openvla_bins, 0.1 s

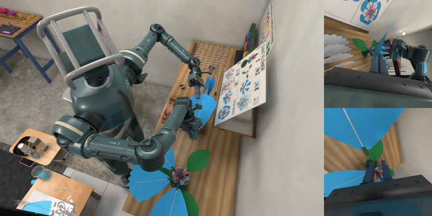R 158 144 907, 30 78 55, 77 13 -62, 20. L 198 -61 984, 5 94 -33, -57 -24 -78, 2. Base. Camera 1877, -3 -59 -81

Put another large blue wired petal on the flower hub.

130 128 129 130 132 129 47 129 135 125 127 121 125 0 128 128 128
